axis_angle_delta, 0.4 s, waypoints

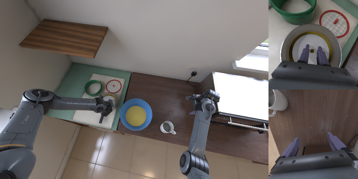R 559 -323 155, 3 6 -100, 97 25 5, 94. L 467 324 39, 51 34 -79, 56 -83 0, 28. Base. Camera 221 16 907, 43 12 -89, 26 -97 0

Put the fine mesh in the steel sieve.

right position: 0.0 0.0 0.0
left position: -0.1 0.4 3.9; rotation: -0.70 0.50 0.51 0.9; gripper: 2.8
base: 0.0 0.0 0.0
